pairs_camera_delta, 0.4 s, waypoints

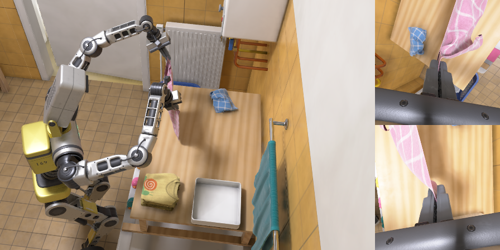R -55 -84 1768, 31 30 90, 94 -24 -24, 2. L -98 -336 1884, 44 64 62, -89 36 26, 2. Base. Camera 2484, 4 -62 -78

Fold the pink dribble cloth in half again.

R: position x=-10 y=-27 z=-28 rotation rx=-8.8 ry=+1.4 rz=-4.6 grip=-2 | L: position x=-13 y=-8 z=+37 rotation rx=+1.6 ry=-3.5 rz=+0.2 grip=-1 | base forward=+0 left=+0 turn_left=+0.0
